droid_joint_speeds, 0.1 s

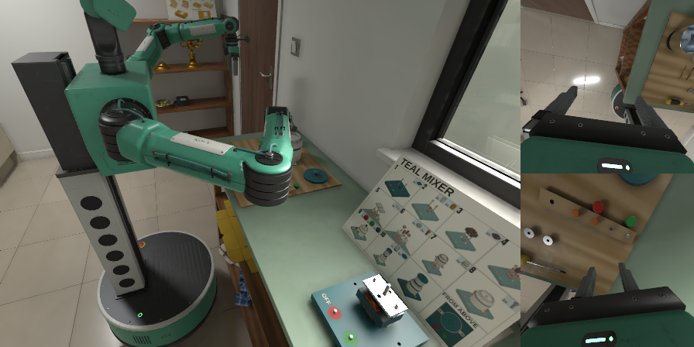R joints 88 47 -91 114 87 -88 33, 526 -201 105, 0 -1 -100, 55 -83 1, 43. L joints 133 64 -119 94 108 -99 26, 553 458 313, 0 0 -100, 0 -100 0, 110. Torso joints 597. Base. Camera 183 -943 647, 30 77 -57, 94 -35 3

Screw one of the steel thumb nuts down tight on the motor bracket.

[-0.06, -0.59, -0.02, -0.09, -0.10, -0.06, 0.20, 0.65, 0.00, 0.00, 0.00, 0.00, 0.00, 0.00, 0.00, 0.00, 0.001, 0.000, 0.000, 0.00]
